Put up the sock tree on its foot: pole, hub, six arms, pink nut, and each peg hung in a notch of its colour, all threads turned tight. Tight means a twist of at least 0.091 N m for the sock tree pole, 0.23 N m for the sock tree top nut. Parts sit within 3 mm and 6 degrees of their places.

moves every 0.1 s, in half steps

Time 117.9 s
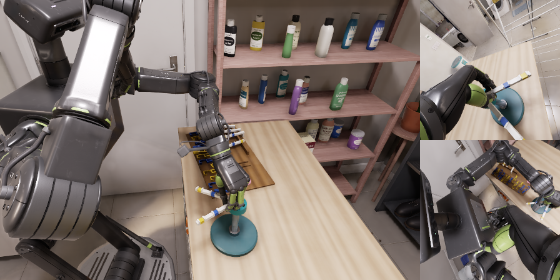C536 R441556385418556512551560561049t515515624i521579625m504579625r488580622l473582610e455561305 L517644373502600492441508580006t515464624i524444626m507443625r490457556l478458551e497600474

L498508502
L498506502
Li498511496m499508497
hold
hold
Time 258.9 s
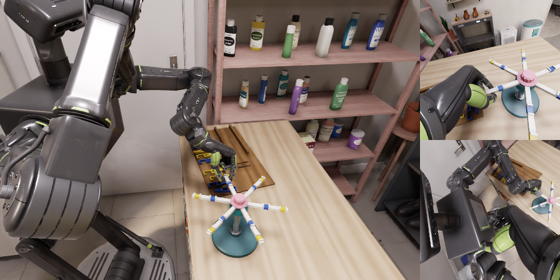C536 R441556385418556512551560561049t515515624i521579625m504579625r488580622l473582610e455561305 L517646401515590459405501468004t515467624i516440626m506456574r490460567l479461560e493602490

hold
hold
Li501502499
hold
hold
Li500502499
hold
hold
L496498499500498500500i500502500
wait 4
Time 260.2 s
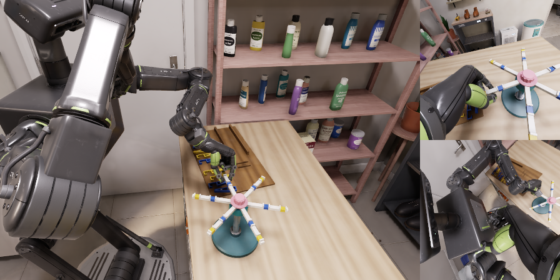C536 R441556385418556512551560561049t515515624i521579625m504579625r488580622l473582610e455561305 L517646401515590459405501467003t515467624i516440626m506456574r490460567l479461560e494602489

L496498499
hold
hold
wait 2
L496498501
L494498499
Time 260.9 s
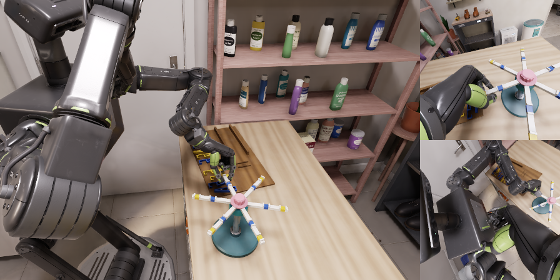C536 R441556385418556512551560561049t515515624i521579625m504579625r488580622l473582610e455561305 L517646401515590459405501467003t515467624i516440626m506456574r490460567l479461560e494603489

hold
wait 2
Lt500504500i499497499
hold
Li499496499
hold
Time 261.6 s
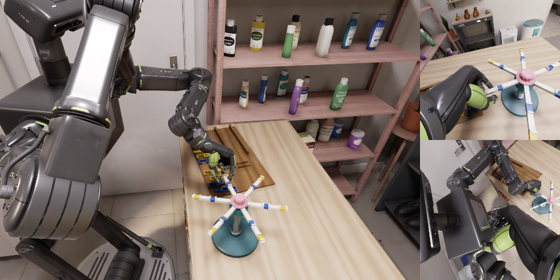C536 R441556385418556512551560561049t515515624i521579625m504579625r488580622l473582610e455561305 L516646401515590459405501467008t515470624i515438625m506456574r490460567l479461560e494603489

Li500498500
Li500499501
L498490502
L498480502
L498466500e504476497
L498450500e504466499
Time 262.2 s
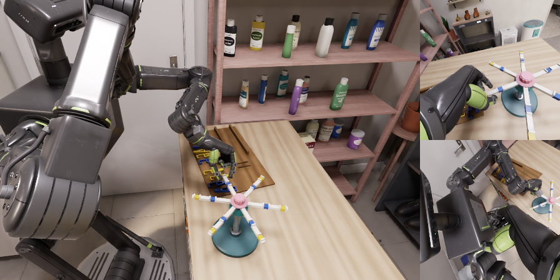C536 R441556385418556512551560561049t515515624i521579625m504579625r488580622l473582610e455561305 L516643401515590459405501467010t515470624i515435625m506456574r490460567l479461560e494600489

L498438500e504466497
L498434500e504468497
L496442501e503468495
L496456501
L496476501
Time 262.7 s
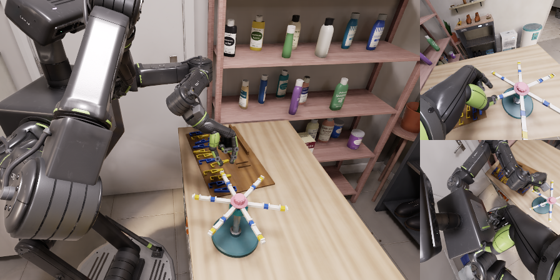C536 R441556385418556512551561561049t515515624i521579625m504579625r488580622l473582610e455562305 L516627401515590459406501467010t515471624i515435626m506456574r490460567l479461560e495591488

hold
L500498502
hold
hold
R498494500
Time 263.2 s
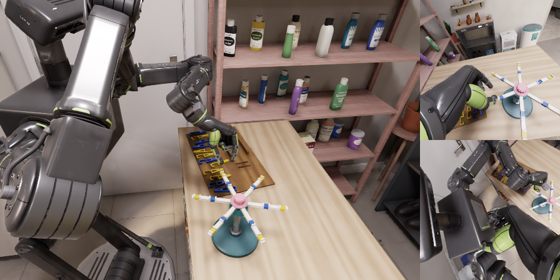C536 R441556385418556512551560561049t515515624i521579625m504579625r488580622l473582610e455561305 L517626401515590459405501467010t515471624i515435626m506456574r490460567l479461560e495591488

R498492500
R498498500
R500506500
R500506500
R498502500
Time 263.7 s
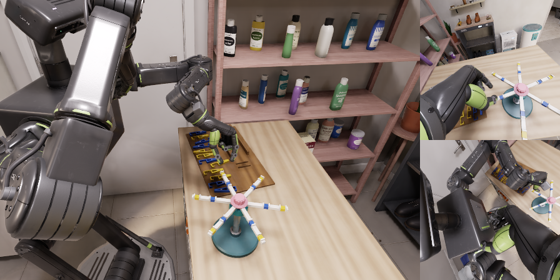C536 R441556384418556512551560561049t515515624i521579625m504579625r488580622l473582610e455562305 L517626401515590459405501467010t515471624i515435626m506456574r490460567l479461560e495591488

hold
hold
B499499501
B495494511
B487486529
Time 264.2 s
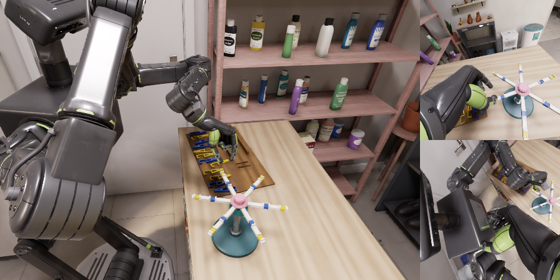C536 R441556385418556510549561562049t515515624i521579625m504579625r488580622l473582610e456562305 L516626403516590459406501465010t515471624i515435626m506456574r490460567l479461560e493591488

B480478543
B477475547
B481479539
B489489522
hold
